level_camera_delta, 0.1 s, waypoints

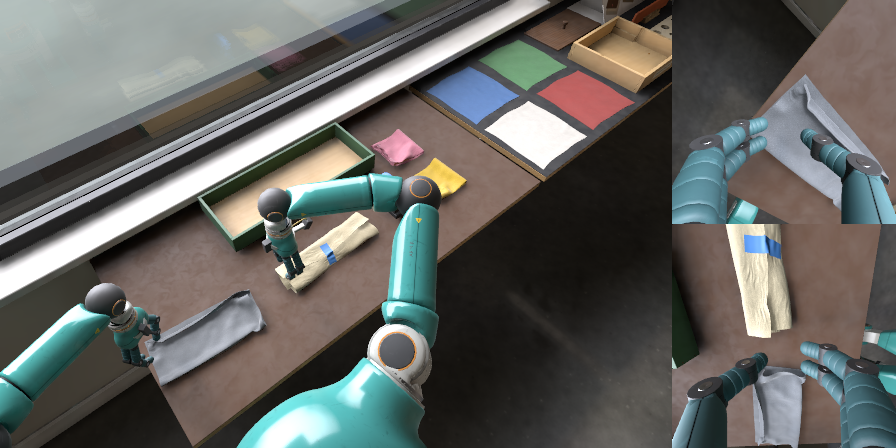R -144 976 612, -1 100 0, 61 1 -79, 36, tips 0 -27 146, 12 26 147, -12 26 147. L -460 1035 423, 2 100 1, 25 -2 97, 36, tips 0 27 146, 12 -26 147, -12 -26 147. Base. Camera 1119, -2 80 60, 100 2 0

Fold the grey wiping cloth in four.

R520496505500501500501t500500500i500500500m500500500 L500506499501517500501t500500500i500499500m500500500 B500500500
